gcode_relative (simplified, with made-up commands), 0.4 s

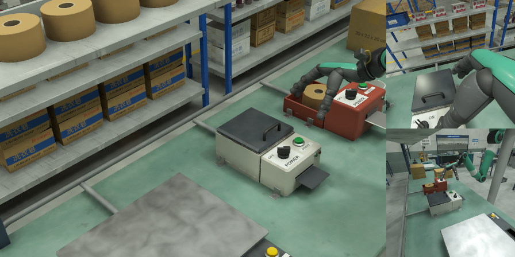R 613 81 176, 28 58 -77, 90 -43 0, 119, tips 21 -13 152, 30 130 154, 6 130 155. Camera -26 1101 913, 61 -55 -57, -69 -72 -5

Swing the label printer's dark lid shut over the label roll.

M2
